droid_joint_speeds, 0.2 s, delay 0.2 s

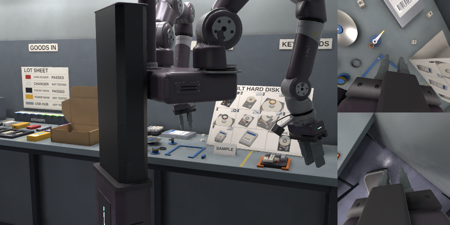R joints 20 30 54 107 -1 -29 -18, 339 -286 949, 30 -10 -95, -3 -100 10, 28. L joints 40 40 41 111 -2 -30 35, 297 384 940, 24 18 -95, 94 -30 18, 27. Torso joints 891. Base. Camera -491 -983 1245, 45 88 -15, 89 -46 0

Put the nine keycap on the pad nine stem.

[0.00, 0.01, -0.01, -0.01, 0.00, 0.01, 0.00, 0.70, 0.50, 0.21, -0.29, -0.40, 0.01, 0.65, 0.34, 0.71, 0.000, 0.000, 0.000, 0.00]
